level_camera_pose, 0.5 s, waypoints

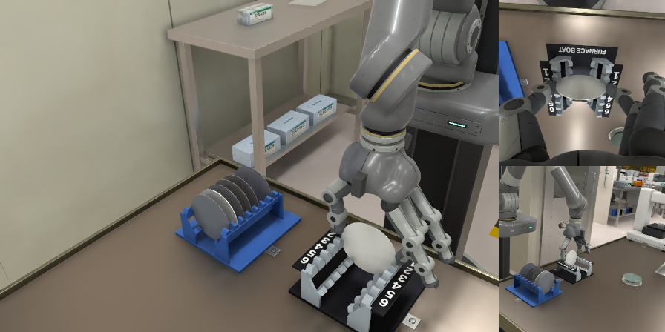R 168 502 553, 0 100 0, 75 0 -66, 92, tips 0 -60 176, 30 111 168, 0 55 178, -30 111 168. Camera 605, -3 54 84, 100 6 0
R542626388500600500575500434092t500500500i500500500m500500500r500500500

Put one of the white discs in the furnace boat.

R542627388500600500575500434102t500495500m500505500
